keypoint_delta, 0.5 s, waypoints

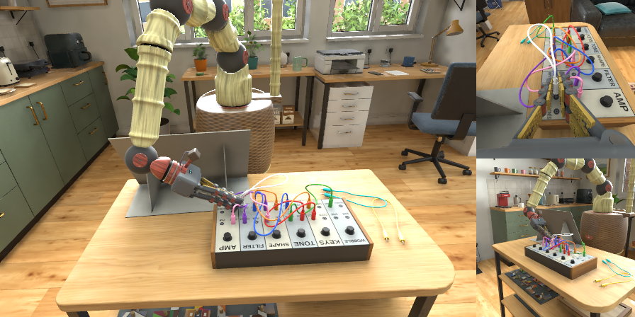R -29 475 624, 84 54 3, 3 0 -100, 11. Base. Camera 576, -2 48 88, 100 4 0

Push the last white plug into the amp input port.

R520472501451556496451556505 B500500500
